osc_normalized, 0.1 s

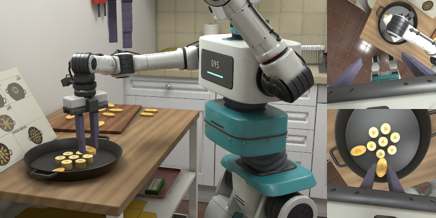R 530 -91 79, -1 -1 -100, -94 -34 1, 33. L 440 -18 405, 0 0 -100, 0 -100 0, 128. Base. Camera 804 1228 556, -36 -90 -26, -93 37 -1

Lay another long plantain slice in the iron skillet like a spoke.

[0.006, 0.034, -0.026, 0.002, -0.002, -0.018, 0.54, 0.000, 0.000, 0.000, 0.000, 0.000, 0.000, -1.00, 0.000, 0.000, 0.000]
